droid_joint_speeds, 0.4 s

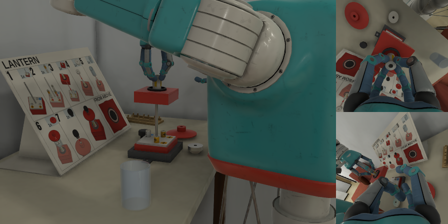R joints 12 29 14 133 80 -68 158, 427 -217 221, 57 80 -17, -10 -14 -99, 6, tips 0 23 85, 20 0 123, 0 43 123, -20 0 123. L joints 106 27 -74 88 -72 91 -90, 406 -8 211, -5 0 -100, -99 -12 5, 15, tips 0 12 122, 16 0 122, 0 -16 122, -12 0 123. Torso joints 390. Base. Camera -231 739 357, 61 -76 -24, -78 -63 0

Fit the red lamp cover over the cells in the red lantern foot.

[0.00, 0.00, 0.00, 0.00, 0.00, 0.00, 0.00, 0.95, 0.000, 0.000, 0.000, 0.000, 0.000, 0.000, 0.000, 0.000, 0.000, 0.000, 0.000, 0.000, -0.11, -0.02, -0.07, 0.07, -0.11, -0.10, 0.03, 1.00, 0.000, 0.000, 0.000, 0.000, 0.000, 0.000, 0.000, 0.000, 0.000, 0.000, 0.000, 0.000, 0.000, 0.000, 0.000, 0.000]
